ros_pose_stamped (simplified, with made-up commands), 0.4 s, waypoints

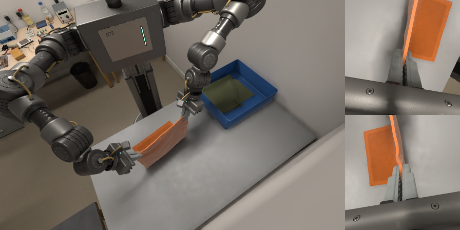R 610 -122 332, -20 55 -81, 94 34 0, 3. L 522 116 333, 12 -34 -93, -94 -34 0, 3. Camera 897 -15 996, -52 11 -85, 35 93 -9
right_pose: {position: {x: 0.6101, y: -0.1220, z: 0.3320}, orientation: {x: -0.546, y: -0.780, z: -0.175, w: 0.249}}
right_gripper: {position: 0.0028}
left_pose: {position: {x: 0.5221, y: 0.1162, z: 0.3332}, orientation: {x: 0.805, y: -0.564, z: 0.150, w: 0.105}}
left_gripper: {position: 0.0030}

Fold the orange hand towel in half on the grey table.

right_pose: {position: {x: 0.6380, y: -0.1111, z: 0.3029}, orientation: {x: -0.546, y: -0.781, z: -0.176, w: 0.248}}
right_gripper: {position: 0.0000}
left_pose: {position: {x: 0.5502, y: 0.1270, z: 0.3044}, orientation: {x: 0.805, y: -0.563, z: 0.155, w: 0.109}}
left_gripper: {position: 0.0000}
